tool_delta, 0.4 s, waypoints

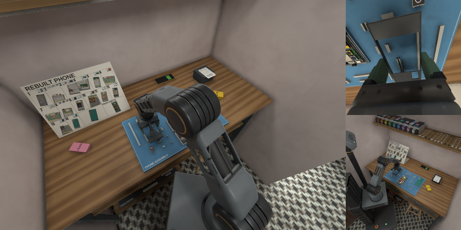R -127 634 402, 0 100 0, -86 0 -52, 77. Base. Head 10 53. Camera 696, 0 80 61, 100 0 0

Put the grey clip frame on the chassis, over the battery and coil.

R552399499500500500494 B500500500
